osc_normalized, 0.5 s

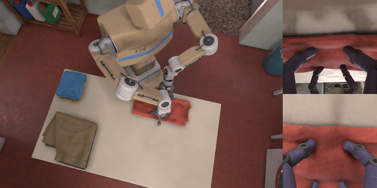R 472 -140 19, 0 0 -100, -71 -71 -1, 46, tips 0 -32 146, 0 31 147. L 394 -65 20, 37 -38 -85, 71 70 0, 46, tips 0 31 146, 0 -31 146. Base. Camera 588 -356 1263, -23 15 -96, 52 85 0

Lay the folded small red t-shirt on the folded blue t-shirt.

[0.003, -0.001, -0.004, 0.000, 0.000, 0.000, 0.26, 0.000, 0.000, 0.000, 0.000, 0.000, 0.000, 0.007, -0.010, -0.025, 0.000, 0.000, 0.000, 0.27, 0.000, 0.000, 0.000, 0.000, 0.000, 0.000, 0.000, 0.000, 0.000]
